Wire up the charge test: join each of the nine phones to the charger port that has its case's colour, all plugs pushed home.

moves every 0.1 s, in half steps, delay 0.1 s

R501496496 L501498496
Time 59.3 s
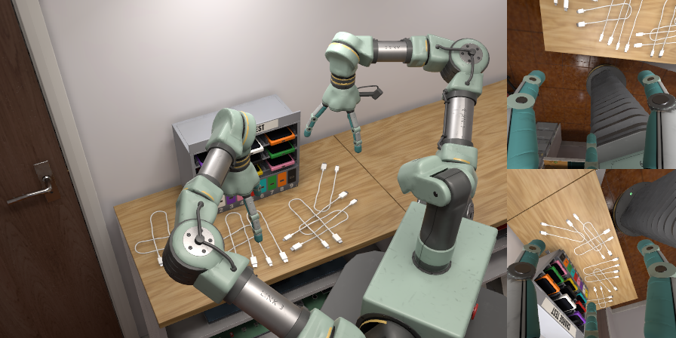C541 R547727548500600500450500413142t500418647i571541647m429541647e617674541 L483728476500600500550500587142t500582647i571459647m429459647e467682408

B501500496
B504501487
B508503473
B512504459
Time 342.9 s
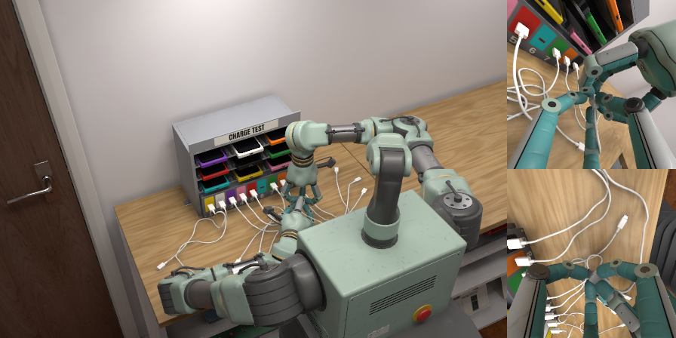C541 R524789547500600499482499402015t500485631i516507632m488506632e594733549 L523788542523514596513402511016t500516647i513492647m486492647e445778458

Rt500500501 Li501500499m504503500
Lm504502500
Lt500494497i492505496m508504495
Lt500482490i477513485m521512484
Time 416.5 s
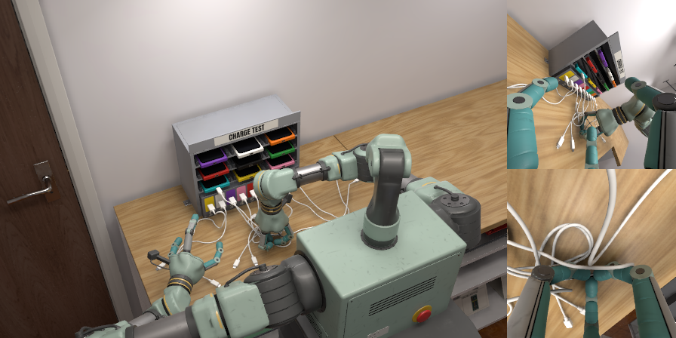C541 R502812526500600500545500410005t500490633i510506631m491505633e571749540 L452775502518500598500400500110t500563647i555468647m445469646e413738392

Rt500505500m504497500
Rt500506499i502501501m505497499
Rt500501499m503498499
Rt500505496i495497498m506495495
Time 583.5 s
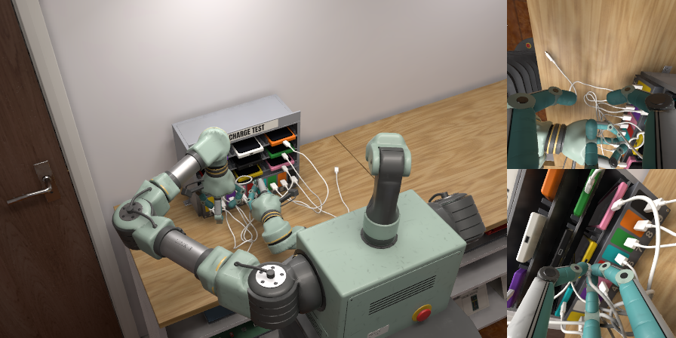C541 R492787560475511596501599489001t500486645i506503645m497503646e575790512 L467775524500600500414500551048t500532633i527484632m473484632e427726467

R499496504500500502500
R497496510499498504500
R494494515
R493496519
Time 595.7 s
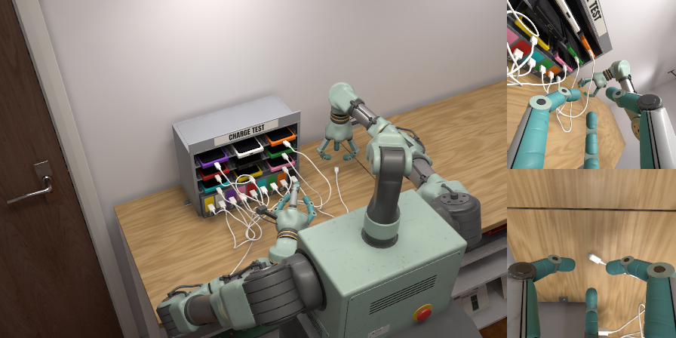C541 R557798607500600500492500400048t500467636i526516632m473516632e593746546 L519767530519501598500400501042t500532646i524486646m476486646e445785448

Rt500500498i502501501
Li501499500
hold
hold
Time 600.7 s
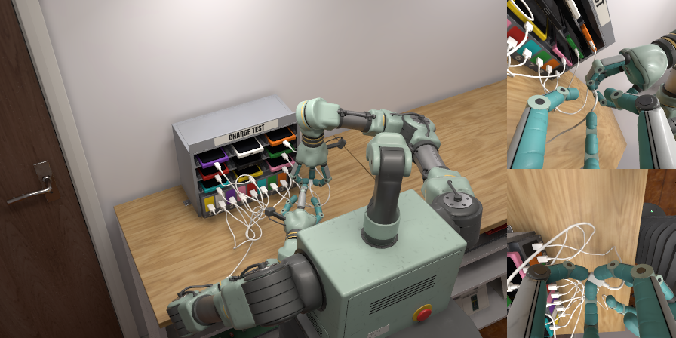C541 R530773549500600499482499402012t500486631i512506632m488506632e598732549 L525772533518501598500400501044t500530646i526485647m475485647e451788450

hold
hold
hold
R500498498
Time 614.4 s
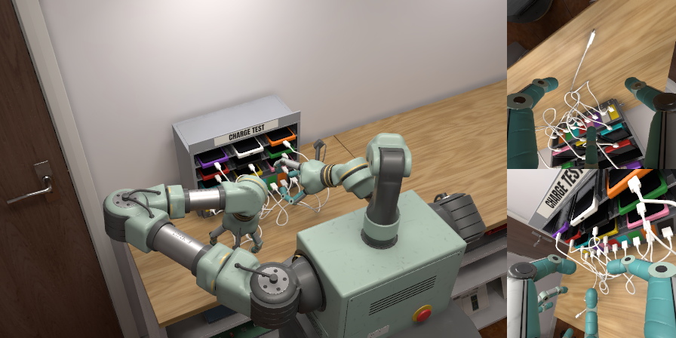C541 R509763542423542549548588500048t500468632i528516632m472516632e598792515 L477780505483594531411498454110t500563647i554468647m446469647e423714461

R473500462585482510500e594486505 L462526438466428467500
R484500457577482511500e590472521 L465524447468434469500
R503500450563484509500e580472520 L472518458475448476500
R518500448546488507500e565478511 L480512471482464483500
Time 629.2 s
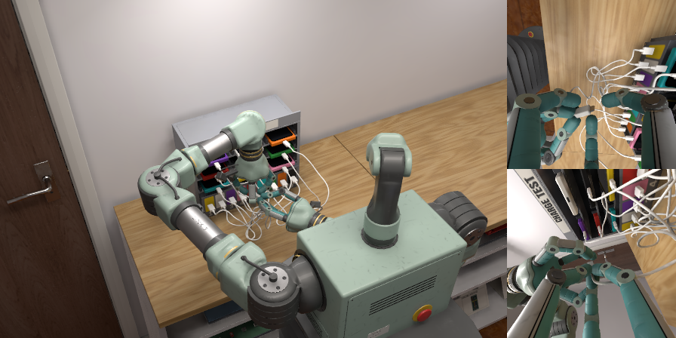C541 R497767526416495555457568441000t500493646i507505646m492505646e598811471 L489768531500600499414501551035t500525632i523486633m479488633e440715482

Lm499499500
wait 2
R502498498502500500500
R502498500509500495500
R500498500520500487500
R500496500540500471500
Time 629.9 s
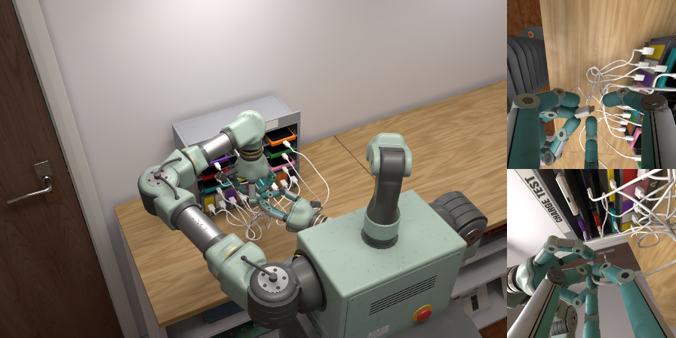C541 R497767526416495555457569441000t500493646i507505646m492505646e598811471 L489768531500600499414501551037t500526633i523487632m478487633e440715482

R500496500559502456500
R500496500574502446500
R500498500581502439500
R500498500586500436500e524464602
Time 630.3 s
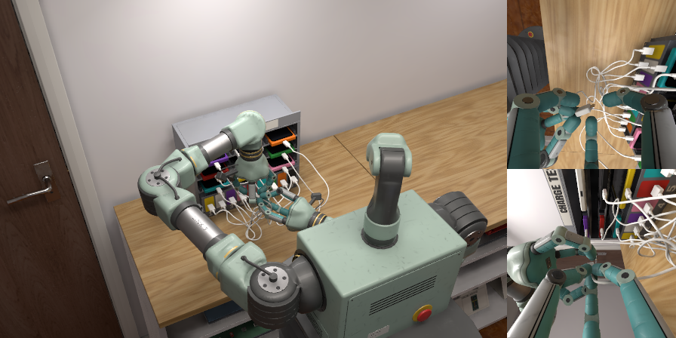C541 R496767526416496554472589463000t500493646i507504646m492505646e601809481 L489768531500600499414501551037t500526633i523487632m477487633e440715482

R500498502588500434500
R500498502590498434500
R500496502590498436500
R500496500586496438500
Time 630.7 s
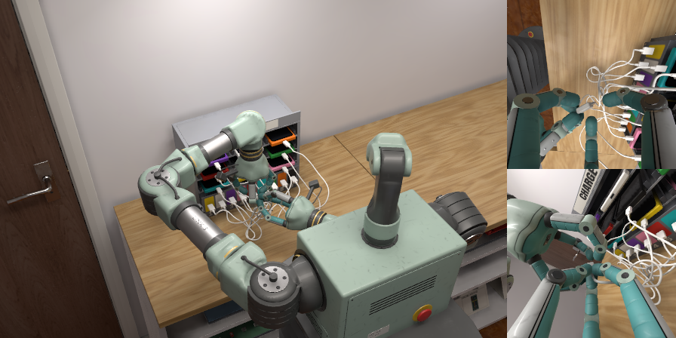C541 R496767526415501553507599509000t500493646i507504646m492505646e605804496 L489768531500600499414501551037t500526633i523487632m477487633e440715482

R500496500579496441500
R500498500565498453500
R500498500548498464500
R500498498529498480500
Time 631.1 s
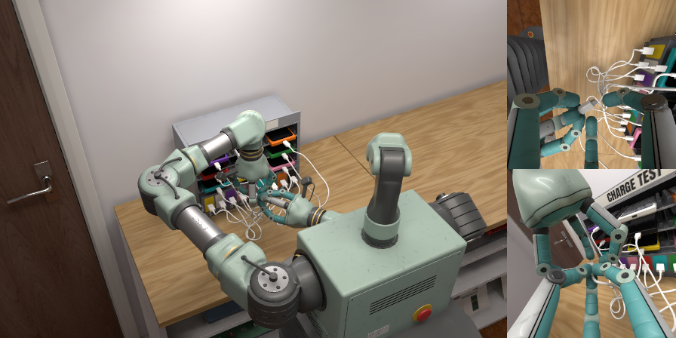C541 R496767527415505553536579550000t500493646i507504646m492505646e606795511 L489768531500600499414500551037t500526633i523487632m477487633e440715481

hold
hold
hold
hold
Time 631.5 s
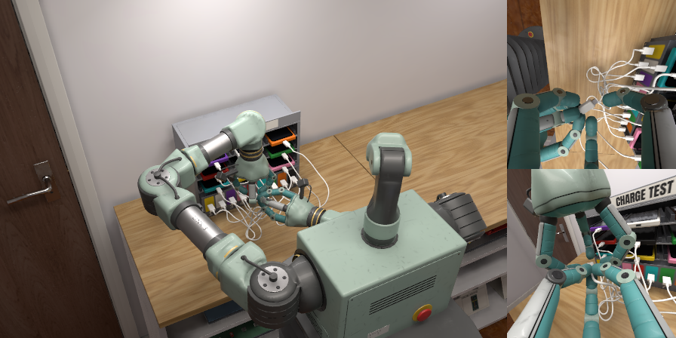C541 R496767527415505553542569560000t500493646i507504646m492505646e606793514 L489768531500600499414500551037t500526633i523487632m477487633e440714481

hold
hold
R498498498
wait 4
L500500498491494495500t500495500i496502500m504503500
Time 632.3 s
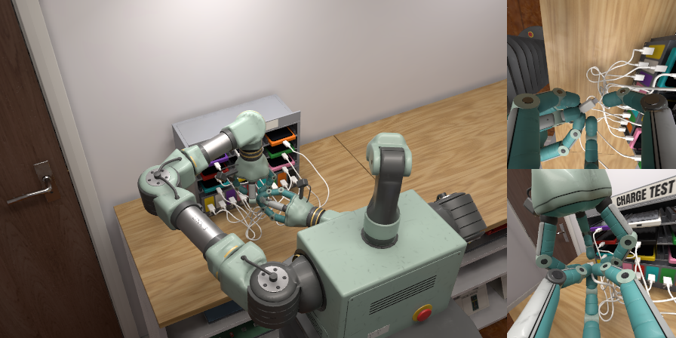C541 R496767527415505553542569560000t500493646i507504646m492505646e606793514 L489768531500600499414501551037t500526633i523487632m477487633e440715481

L498502498483488492500
L496502497483488492500i496502500m504503500
L498500498489492494500t500497500i496503500m505502500
Lt500497500i496503500m505502500
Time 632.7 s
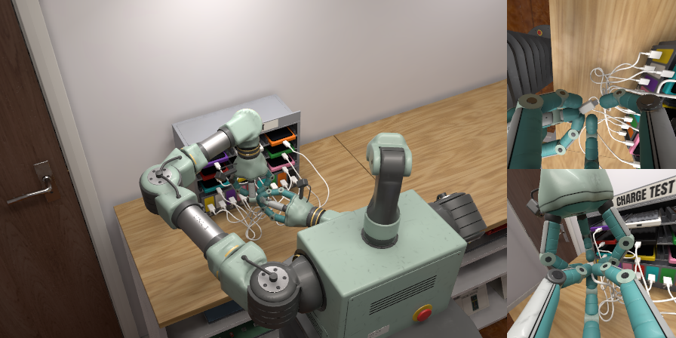C541 R496767527415505553542569560000t500493646i507504646m492505646e606793514 L489769531504600492411507546028t500521633i519489632m481490633e441714482

L500498498498498500500t500497500i496503500m505502500
Lt500497500i496502500m505503500
Lt500496500i496502500m504503500
Lt500496500i496502500m504503500
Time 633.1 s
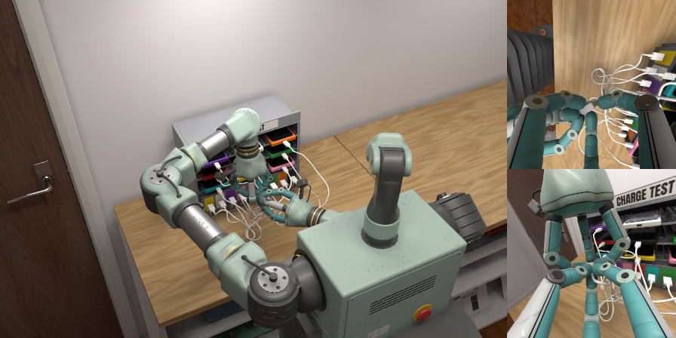C541 R496767527415505553542569560000t500493646i507504646m492505646e606793514 L489769530505599491411508545018t500518633i515491633m487492633e441714482

Lt500496500i500499500m505503500
Lt500500499i497501498m503501498
Lt500498498i494503496m505503496
Lm505502495
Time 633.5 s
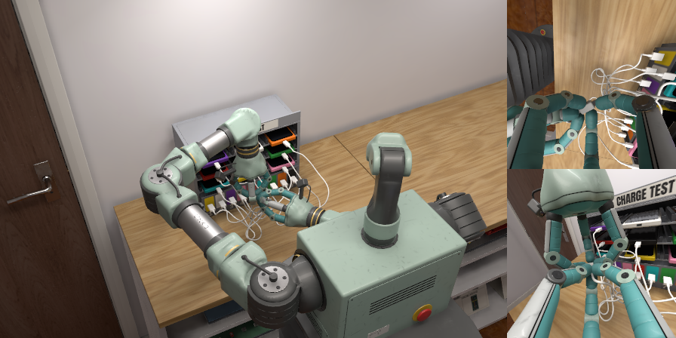C541 R496767527415506553542569560000t500493646i507504646m492505646e606793514 L489769531505599491411508545015t500515633i515491633m489494634e441714482

hold
hold
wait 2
L501498496
hold
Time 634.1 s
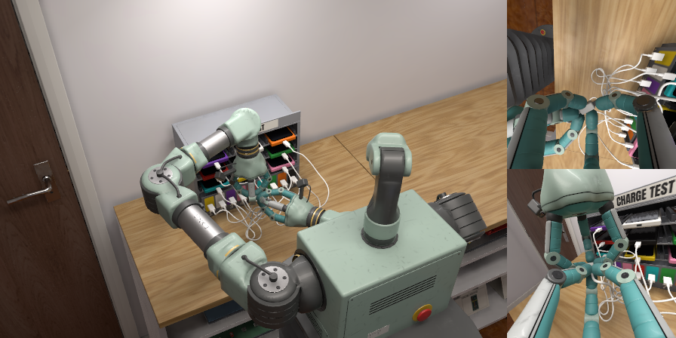C541 R496767527415505553542569560000t500493646i507504646m492505646e606793514 L489769531505599491411508545014t500515632i515492633m488494633e441714482

hold
Ri481488486m520488486
Rt500507494i488493491m512492491
Rt500493499i504502498m497501498
Rt500482501i514508501m487507501 L500498498
Rt500481501i517510501m485509501
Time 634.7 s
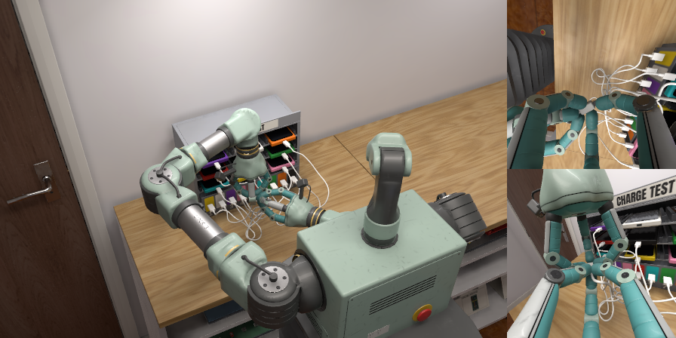C541 R496767527415506553542569560002t500491645i507504645m492505645e606793514 L489769530505599491411508545014t500515632i515493633m488494633e441714482

Rm486508502
Rt500494501i507504501m494504501
hold
Rt500500501i504502502 Lt500499499i493502496m506500497
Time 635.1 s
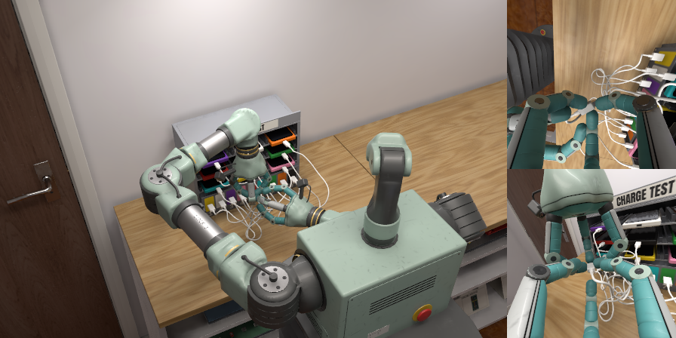C541 R496767527415505553542569560035t500474646i521512645m477513647e606793514 L489769530505599491411508545014t500515632i515493633m488494633e441714482

hold
Ri504503502
Rt500499500
Ri504503502
R502498498492500503500 Li492502495m507500496
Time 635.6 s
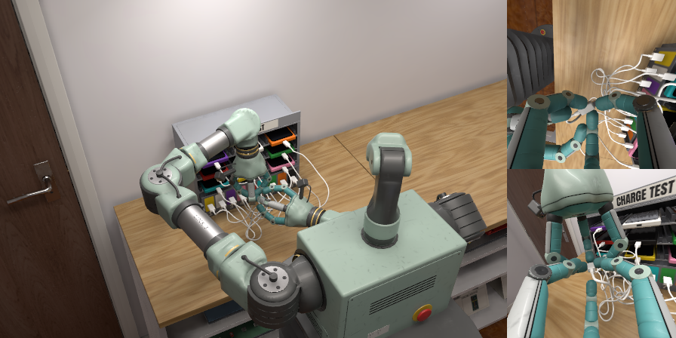C541 R496767527415505553542569560035t500474647i521512646m477513647e606793514 L489769530505599491411508545014t500515632i514493633m488495632e441714482

R505498497483500508500i505503501 Lt500498499m508500496
R509498495463500517500 Li491503494m509500495
R513498494446500527500
R517500492428498534500i504503501
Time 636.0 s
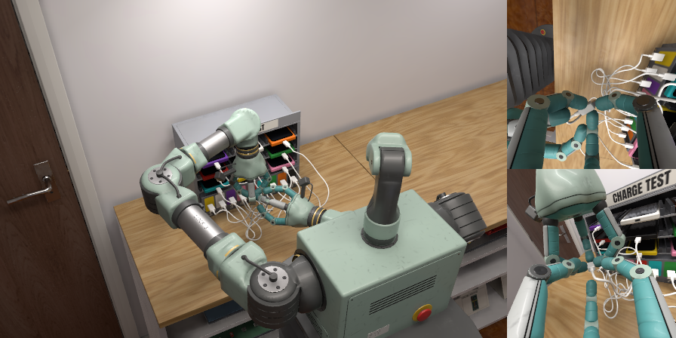C541 R496767526415507552538577551037t500474647i524513647m477513647e606794513 L489769530505599490411508545014t500515632i514493632m488495632e441714482

R518500490420498539500i502502501 Lt500499499i493502496m508500496
R520500491420498539500i499500500 Li494501497m507499497
R518500490424498538500i497498500
R515500492439498530500i497498499 Li493502496
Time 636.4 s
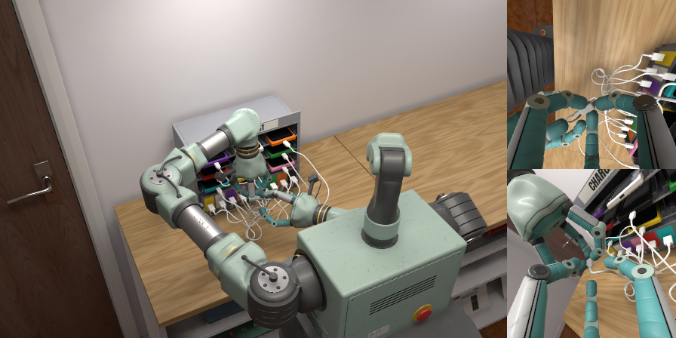C541 R499768525413511548520597514039t500474647i526515647m477513647e609798507 L489769530505599491411508545014t500515632i514493633m488494632e441714482

R511498493456498522500
R507498497474500512500 Lt500500501i492502495
hold
Lm507501496
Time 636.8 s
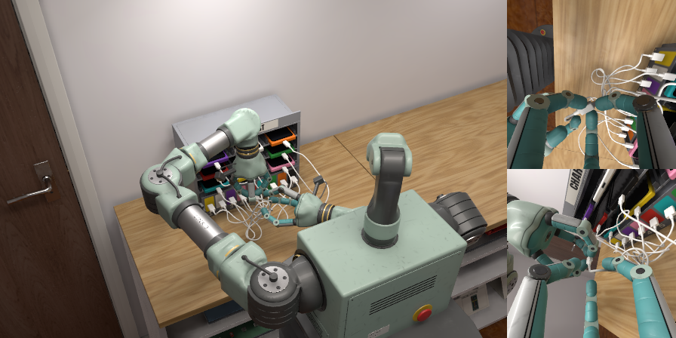C541 R501768525411512544508599489037t500474647i523513647m477513647e611800502 L489769530505599491411508545014t500515632i515493633m488494633e441714482

Lt500500499
hold
Li492501495
Lt500498499i495502497m505502497
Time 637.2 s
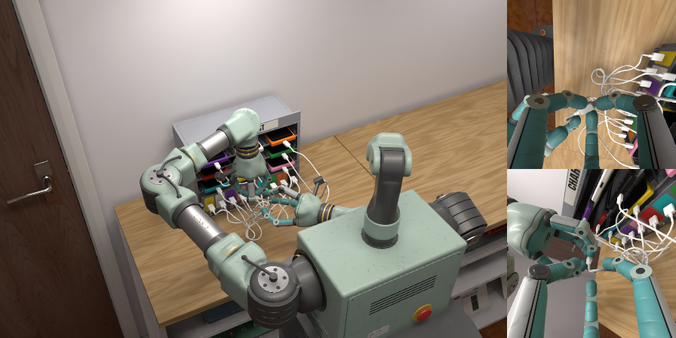C541 R501768525411512544507599489037t500474647i523513647m477513647e611800502 L489769530505599491411508545014t500515632i515493632m488494633e441714482

R498498498t500505500i496498500m505497500
R494498499
R486500502498502500500t500505500i496498500m505497500
R475500508t500505500i495497500m505497500
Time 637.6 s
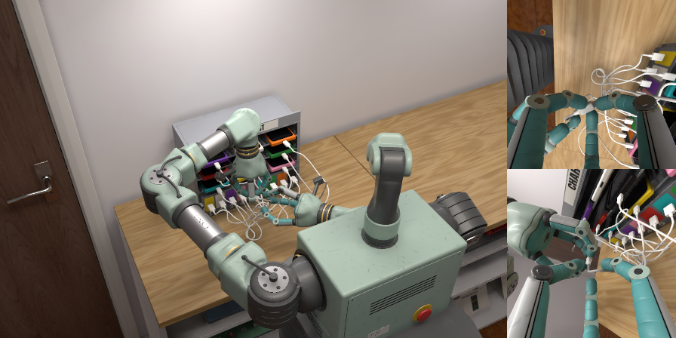C541 R500768525411512544507599489030t500478647i521512647m481511647e610800502 L489769530505599491411508545014t500515632i515493632m488494633e441714482

R466502513t500505500m505497500 Li494501497
R466502513t500505500i495497500m505497500
R472502512t500505500i495497500m505497500
R481500507t500505500i495497500m505497500
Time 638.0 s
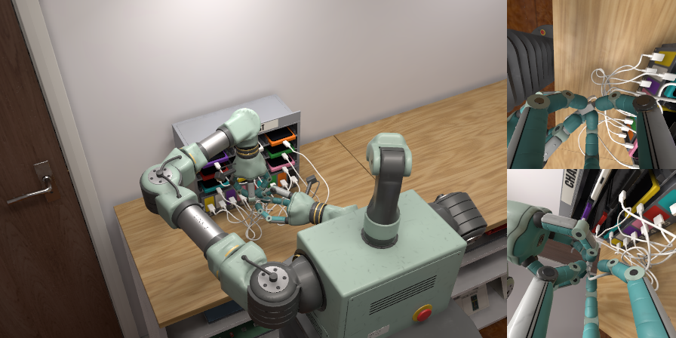C541 R495769527412512545507599488017t500484647i515509647m487508647e605800503 L489769530505599491411508545014t500515632i515493632m488494633e441714482

R487498504t500501500i495497500m505497500
Rt500499500i495497500m506497500
Ri495497499m501499499
Ri495497500
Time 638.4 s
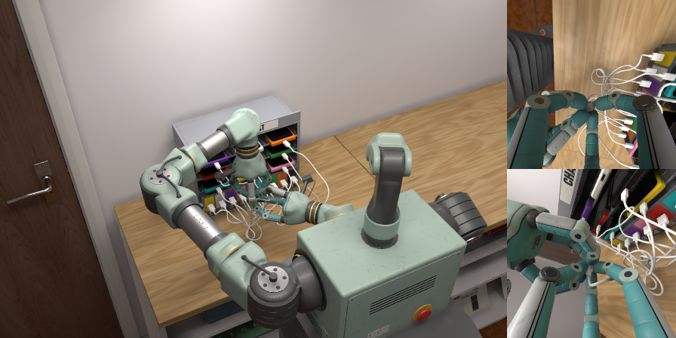C541 R493769528412512545507599488010t500484647i511506647m491506648e604800504 L489769530505599491411508545014t500515632i514493632m488494633e441714482

R500498498t500504499i496497498m506496497
Rt500519490i478487484m524486483
Rt500530480i466480467m537479467
Rt500533476i464479461m537477461
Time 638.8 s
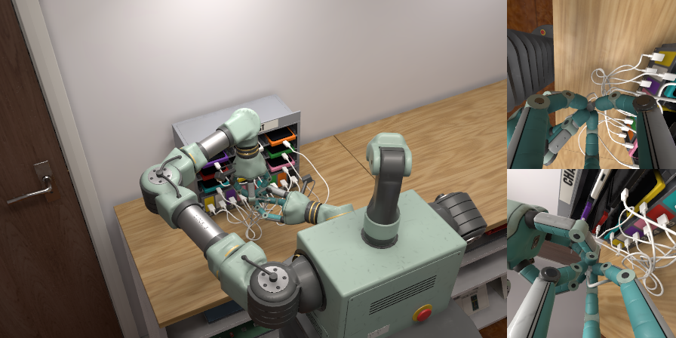C541 R493769528412512545507599488004t500486646i507505646m495504645e604800504 L489769530505599491411508545014t500515632i514493632m488494633e441714482

Rt500533476i465479462m535478461
Ri464479461m535477460
Rt500533475i464478460m536477459
Ri463478459m536477458
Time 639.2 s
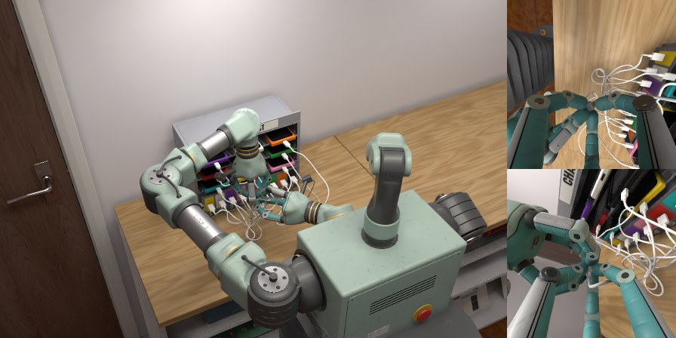C541 R493769528412512545507599488002t500487646i506504645m496504645e603800504 L489769530505599491411508545014t500515632i514493633m488494633e441714482

Rt500534474i463478458m536476457
Ri462478457m537476456
Ri462477456
L498494498t500499499i496501498m504501498
L494486499t500500499i499500500m501500500
R502496500500502500500 L486476498t500501500i501499500m499499500
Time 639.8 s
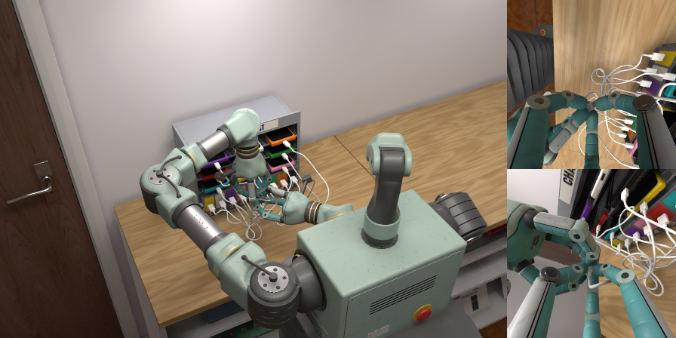C541 R493769528412512545507599488002t500487645i506504645m497505645e603800504 L489769530505599491411508545014t500515632i514493633m488494633e441714482

R503494507500510498500 L465464491t500503501i502499500m498499500
R504488515501520496500t500535474 L446460482500506500500t500505501i504498500m497498499
R506482529501536494500 L426462477502520500500t500507501i506497500m494496499
R506476541501548492500 L424468477504540499500t500514501i512493500m487492500
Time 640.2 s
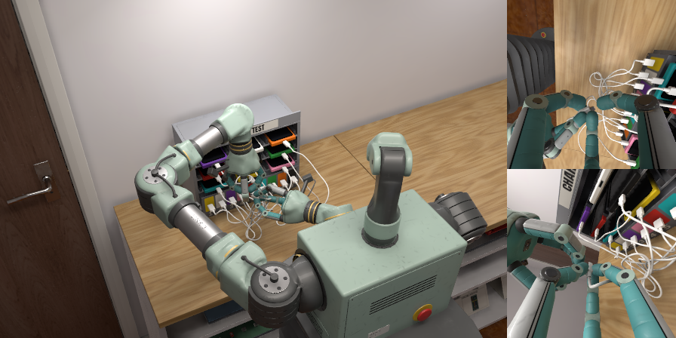C541 R493768530414513550508599487002t500487645i506504645m497505645e601801503 L483764529504599491412508546020t500518632i517491633m485493633e439711480

R508472554503560492500 L433476486507564497500t500513500m488492500e470522471
R512470560507566495500e389508454 L448482497508584497500t500509500e482536485
R511472562512566498500e403496472 L461486506508598497500i503497500e493544495
R511472562514562502500e424484495 L466486511510606497500
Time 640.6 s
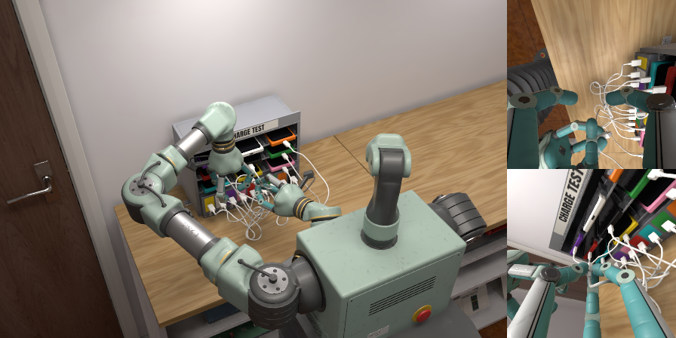C541 R495765539434515574507599487002t500487645i506504645m497505645e586804495 L473761528503600493432507573046t500531632i527485633m473485633e433713474

R505476561514550504500e444480510 L470486514508608499500e500532502
R498482558512536504500 L472486514508608499500e500526502
R490490555508522503500 L472486514508606501500e500510500
R487496551 L474486510508596501500e498510500
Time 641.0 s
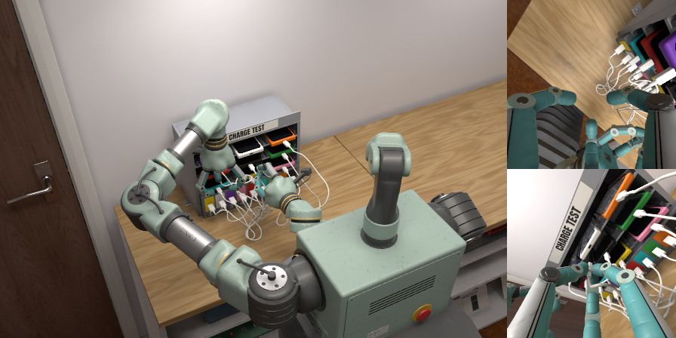C541 R496761549456508590503600493002t500487645i506504645m497505645e576801495 L467759530501600496484504599048t500532633i527484633m472484633e432718474

R490500541 L480490509508578501500e497502495
R494498529 L487490506506556501500e497498495
R498500516
hold
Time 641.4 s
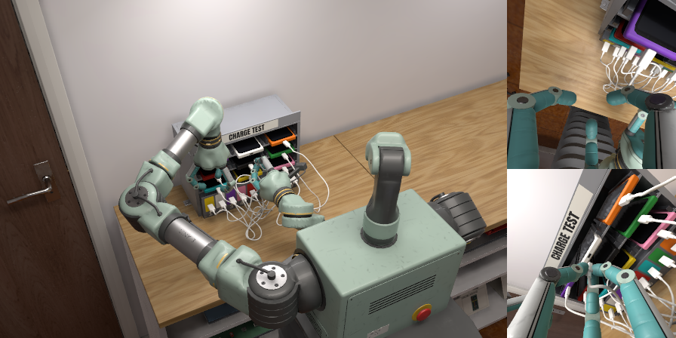C541 R494762556459507591503600494002t500487645i506504645m497505645e574799498 L464758532500600500525500597048t500532633i527484633m472484633e431719473

hold
R502496500
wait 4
R504496499 L504496499
hold
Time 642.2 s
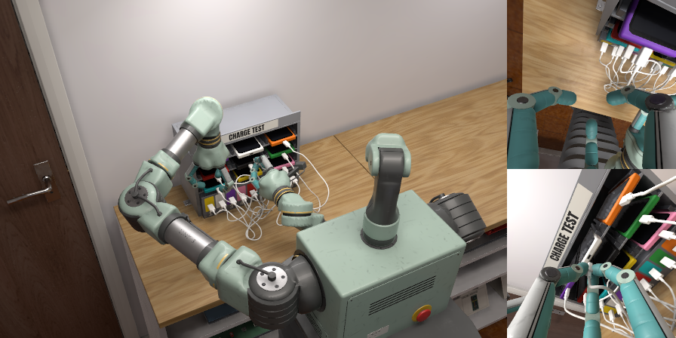C541 R493761557459507591503600494002t500487645i506504645m497505645e574799499 L463757532500600500529500596048t500532633i527484633m472484633e431718473

hold
L504496499
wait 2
R499498508496500501500
R493496519489502505500
R490496525
R490496525
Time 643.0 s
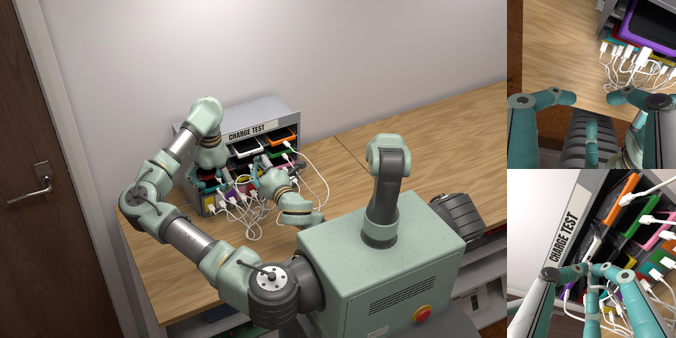C541 R493761558459508591502600492002t500487645i506504645m497505645e573799499 L464757532500600500529500596048t500532633i527484633m472484633e431718473

R493498521
R493498517
R493498517
R493496519
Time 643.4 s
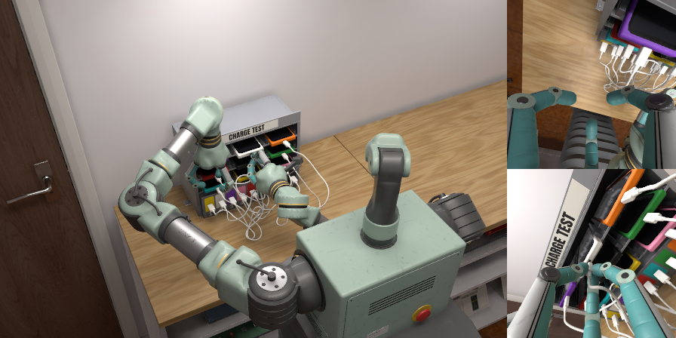C541 R491761562460510591501599489002t500487645i506504645m497505645e571797501 L464757532500600500529500596048t500532633i527484633m472484633e431718473

R493498523
R492498525
R494498525
R494498527t500534474
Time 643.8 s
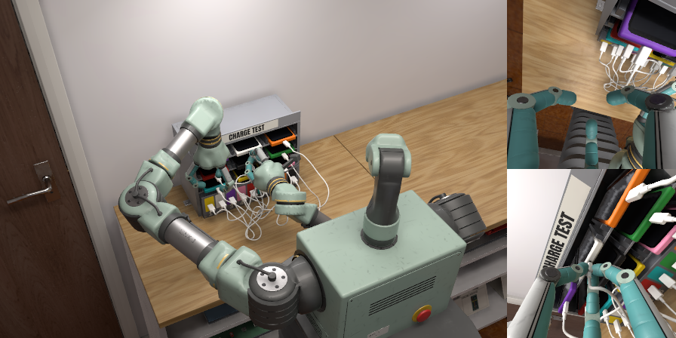C541 R490761564460510591501599489002t500488645i506504645m497505645e570796503 L464757532500600500529500596048t500532633i527484633m472484633e431718473

R491498533
R489498537
R491500535
hold
